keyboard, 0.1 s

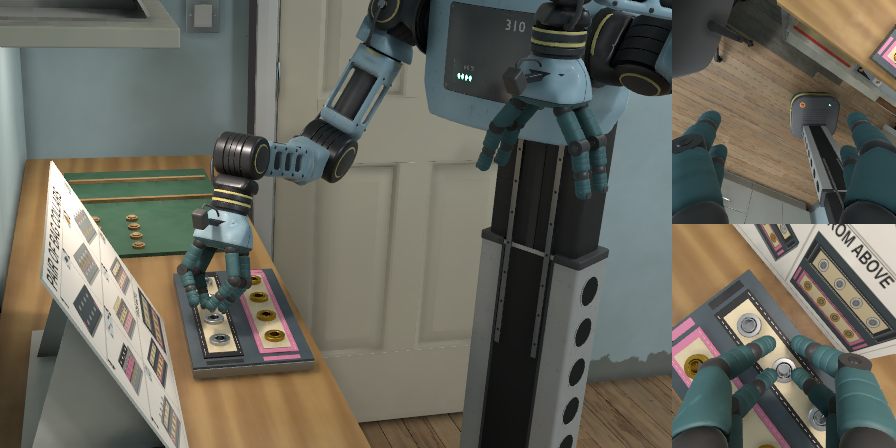R -158 571 1225, -16 91 -39, -92 1 40, 13, tips 19 -15 131, 19 14 131, -19 15 132, -19 -15 132. L 251 285 1006, 0 100 0, -72 0 70, 112, tips 19 66 131, 19 -66 131, -19 -66 131, -19 66 131. Base. Camera 1494, 2 34 94, 100 -5 0

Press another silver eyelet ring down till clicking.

R> x1
